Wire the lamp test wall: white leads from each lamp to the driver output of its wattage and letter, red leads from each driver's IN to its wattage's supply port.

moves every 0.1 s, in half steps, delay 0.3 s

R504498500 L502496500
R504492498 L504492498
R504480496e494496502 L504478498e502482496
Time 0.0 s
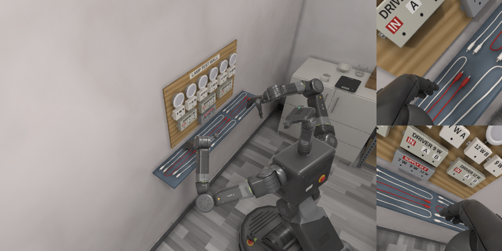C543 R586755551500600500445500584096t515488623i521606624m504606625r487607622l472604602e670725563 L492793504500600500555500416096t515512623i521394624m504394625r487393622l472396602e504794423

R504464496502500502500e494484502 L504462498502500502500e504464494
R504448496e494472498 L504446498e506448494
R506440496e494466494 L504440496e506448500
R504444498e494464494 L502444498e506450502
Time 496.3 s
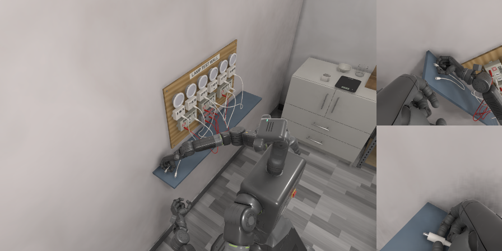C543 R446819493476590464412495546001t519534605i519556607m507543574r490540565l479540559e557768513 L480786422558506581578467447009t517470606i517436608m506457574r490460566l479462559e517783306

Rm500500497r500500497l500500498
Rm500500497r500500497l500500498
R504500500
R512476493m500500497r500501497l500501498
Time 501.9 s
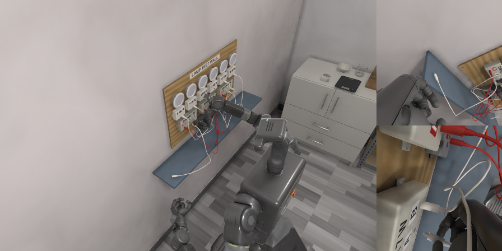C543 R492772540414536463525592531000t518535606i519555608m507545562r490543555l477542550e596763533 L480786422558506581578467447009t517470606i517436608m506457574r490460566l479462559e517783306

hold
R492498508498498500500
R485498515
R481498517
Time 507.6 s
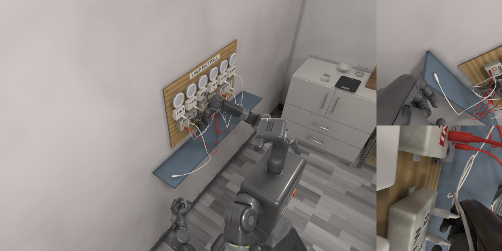C543 R488770544411534470525592530011t517529607i517567607m507544573r490540566l478539557e594763532 L480786422558506581578467447009t517470606i517436608m506457574r490460566l479462559e517783306

R521498483t501508497i502491497
R537494474t500505499i500495499m500500497r500500497l500500498
R551490468t500500501i500500501m500500497r500500497l500500498
R564478461t499491503i498507503m500500502r500500502l500500503
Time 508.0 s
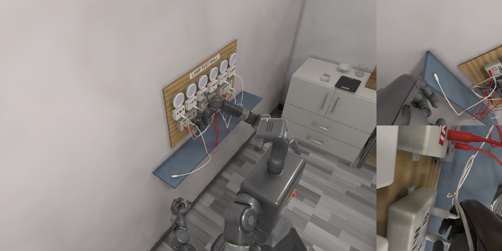C543 R489770544411534470525592530001t518536604i519560605m507544572r490540564l479540557e594763532 L480786422558506581578467447009t517470606i517436608m506457574r490460566l479462559e517783306

R570464451i499507503m500500502r500501504l500500503e566486505
R567456431502498498500e556478506
R552456410508494496500m499500502r500500502l500500502
R523474397518486491500m499500503
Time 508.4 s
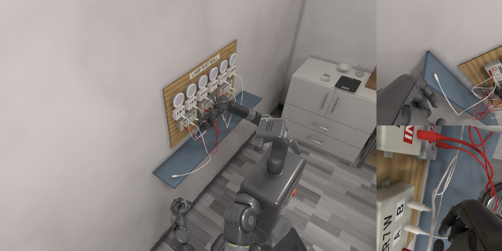C543 R499768537411534470525592530003t518534605i518561607m507544571r490540563l479540557e603763533 L480786422558506581578467447009t517470606i517436608m506457574r490460566l479462559e517783306

R484498399533476487500l500499501
R454520404543470482500
R442530407547468480500
R440534409549466480500
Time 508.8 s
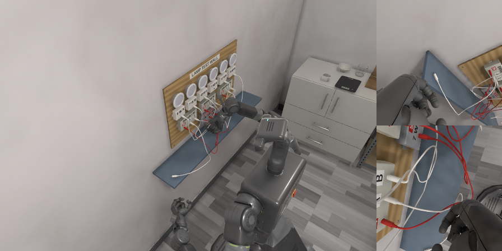C543 R508761520414539468526588539009t518530606i518564608m506544574r490540566l479540559e609760534 L480786422558506581578468447009t517470606i517436608m506457574r490460566l479462559e517783306

R440540415549468482500
R439548425549468482500
R439558433549468482500
R438566443549468480500e410490464
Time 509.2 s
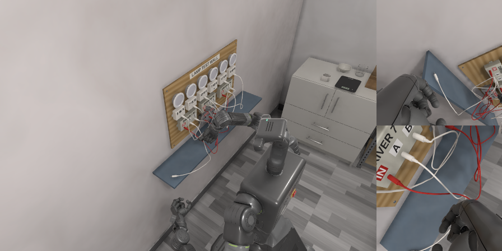C543 R498768502427560467524568570009t518530606i518564608m506544574r490540566l478539560e589759533 L480786422558506581578467447009t517470606i517436608m506457574r490460566l479462559e517783306

R438574451549468482500e418490460
R438580459549470482500e422494456
R440584461547470482500e426500451
R437588465543472484500e430506447
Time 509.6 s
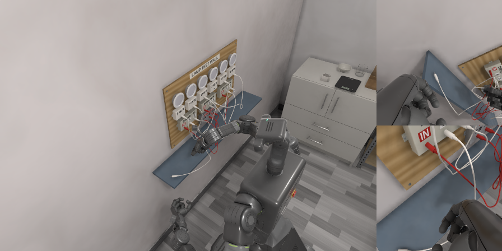C543 R486781490442578476513538591009t518530606i518564608m506544574r490540566l478539560e570758526 L480786422558506581578467447009t517470606i517436608m506457574r490460566l479462559e517783306

R435592473537476488500e438512443
R439590485524484491500e452520448
R448576496
R466552502
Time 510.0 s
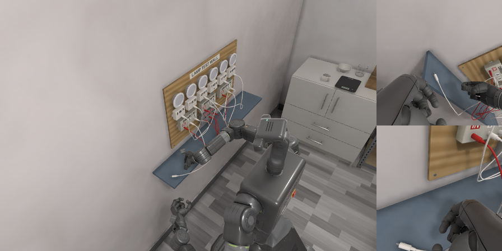C543 R475797483455589491496508600009t518530606i518564608m506544574r490540566l478539560e555757517 L480786422558506581578467447009t517470606i517436608m506457574r490460566l479462559e517783306

R484526503
hold
hold
R502500502500500500500
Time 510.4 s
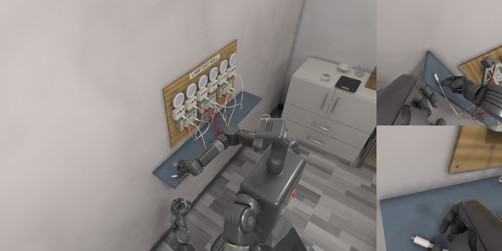C543 R465811481459591496491500600009t518530606i518564608m506544574r490540566l478539560e548761509 L479786422558506581578467447009t517470606i517436608m506457574r490460566l479462559e517783306

R500502502
R490512500
R478522499
R474530499
R480530499
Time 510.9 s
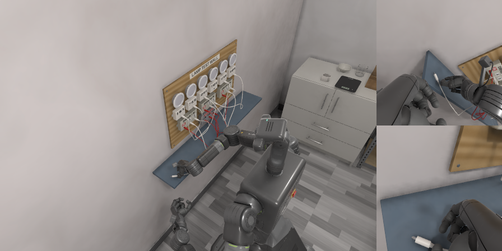C543 R465811481458591496491500600009t518530606i518564608m506544574r490540566l478539560e548762508 L480786422558506581578467447009t517470606i517436608m506457574r490460566l479462559e517783306

R490528502
R498526502
hold
R502508500
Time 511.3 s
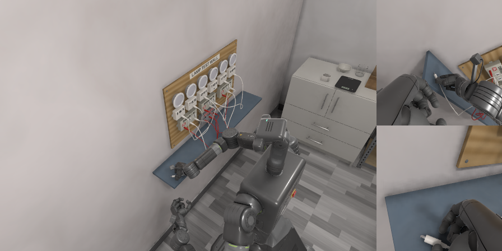C543 R461816481459591496491500600009t518530606i518564608m506544574r490540566l478539560e546764504 L480786422558506581578467447009t517470606i517436608m506457574r490460566l479462559e517783306

hold
hold
Rt500504501i500495501
hold
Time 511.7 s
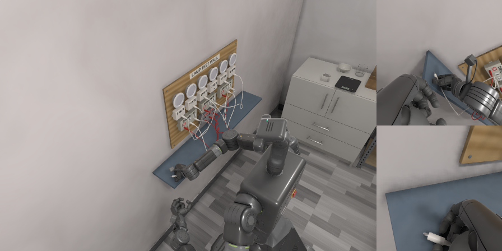C543 R460819481458591497491500600009t518530606i518564607m506544574r490540566l478539560e546766503 L480786422558506581578467447009t517470606i517436608m506457574r490460566l479462559e517783306

Ri500495500
Rt499502500i500495500
Rt499502500i500495500
R502506502t499502500
Rt500501499i501497499
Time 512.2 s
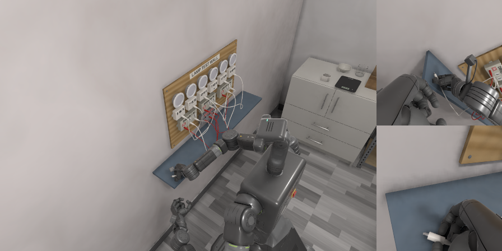C543 R460819481458591497491500600003t518534606i518560608m506544574r490540566l478539560e546766503 L480786422558506581578467447009t517470606i517436608m506457574r490460566l479462559e517783306

Rt501509494i502491494m500500497r500500498l501501498
Rt501516490i503485490r500500497
Rt501518489i503484489m500500497l501500497
Rt501518490i503483490m500500497r500500497l500500497
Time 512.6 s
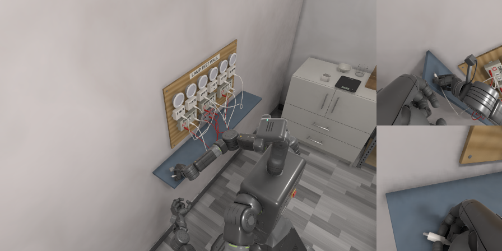C543 R460819481458591497491500600001t518534606i518557608m506544574r490540566l478539560e546766503 L480786422558506581578467447009t517470606i517436608m506457574r490460566l479462559e517783306

Rm500500497r500500497
Rt502518490m500500497r500500497l500500498
Rt502518489m500500497r500500497l500501498
R502490500e500490506
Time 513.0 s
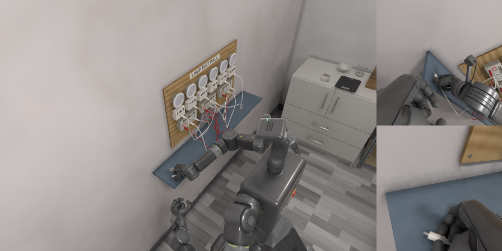C543 R460820481458591497491500600000t519536605i519557606m506544571r490540563l479539557e546766503 L480786422558506581578467447009t517470606i517436608m506457574r490460566l479462559e517783306

R502464500m501500497r500501497l500501498e496478510
R500452502t501516490m501500497l500501498e495474512
Rt501512493i502488492r499501498l500501498
R502488502t500508496i501492495m500501498r499501498l500501498
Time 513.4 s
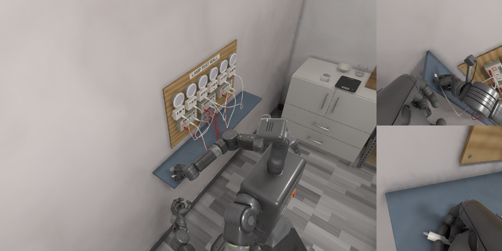C543 R460819481458591496491500600000t518536605i519556607m506544567r491540559l479540554e546765503 L480786422558506581578467447009t517470606i517436608m506457574r490460566l479462559e517783306

Ri501492496
Rt501508496r500502499
hold
hold
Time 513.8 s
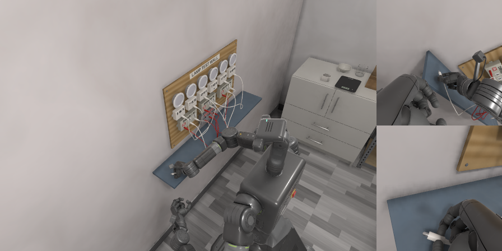C543 R460813481458591496491500600000t518536606i520556607m507544564r490541557l478541552e545762505 L480786422558506581578467447009t517470606i517436608m506457574r490460566l479462559e516783306

R514476503494504504500
R530450505486508505500
R550414508476516507500e530478543
R564392511470522507500t501509495i501491495e536472548
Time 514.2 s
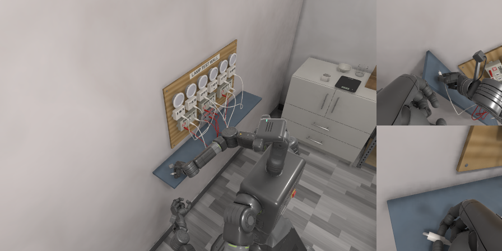C543 R460813481458591496491500600000t518536606i519556607m507545563r490543556l478542550e545762505 L480786422558506581578467447009t517470606i517436608m506457574r490460566l479462559e516783306

R573376513466526508500t501511494i501489494e540470550
R577374517464528508500t501513492i502488492e544476548
R579374528462528508500t502515491i503486491e548476548
R580378538460528508500t502517490i503484490e560454557
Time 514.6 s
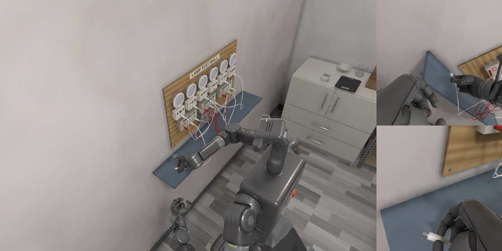C543 R468799482454588488500513599000t518536606i519556607m507545563r490543556l478542550e550759512 L480786422558506581578467447009t517470606i517436608m506457574r490460566l479462559e516783306

R582384550460528510500t503519489i503482488e577418567
R584384558460530510500i503483488e591402568
R583388562460530508500t503520488i504481487e602408559
R585390562458530508500e610422547
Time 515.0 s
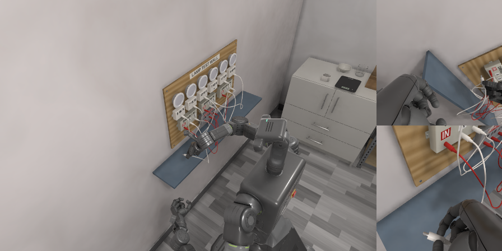C543 R482775486445580476516538591000t518536606i519556607m507545563r490543556l478542550e560753522 L480786422558506581578467447009t517470606i517436608m506457574r490460566l479462559e517783306

R585396568458528510500e622436537
R589406578458528510500
R592426592468522509500
R596450602480514505500
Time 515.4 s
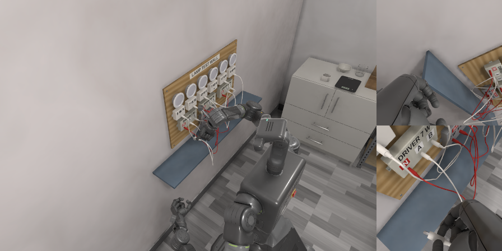C543 R498754497435569469529561574000t519536606i519556608m507545563r490543556l478542550e579736534 L480786422558506581578467447009t517470606i517436608m506457574r490460566l479462559e517783306

R593474610488508501500
R593488618492506500500t502516491i504484490
R589498618494504500500t501512494i502488493m500501499
R591498620494504502500t501511494i502489493
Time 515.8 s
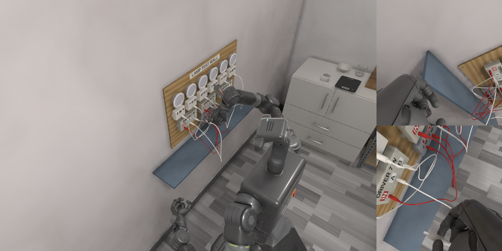C543 R515738513426558466535577554000t519536606i519556608m507545563r490543556l478542550e603732538 L480786422558506581578467447009t517470606i517436608m506457574r490460566l479462559e517783306

R591500618494504502500t501509495i501491494
R589500620494504502500i497491494
R575506623496504500500t503511494i497490494m500499501
R554510631496504500500t503513493i502488493
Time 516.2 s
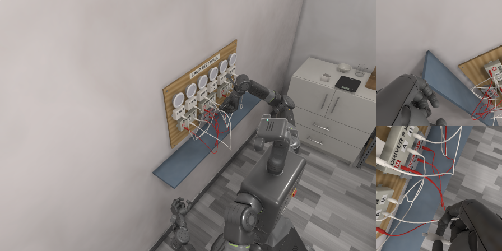C543 R533737536424555465536580549000t518536607i523555608m507546562r490543556l478542550e624734536 L480786422558506581578467447009t517470606i517436608m506457574r490460566l479462559e517783306

R520522631498504500500t502515492i503487492e476500509
R490528626t502517490i503485490e447496518
R472524599t502518489i503483488
R465516571t502520488i504481487
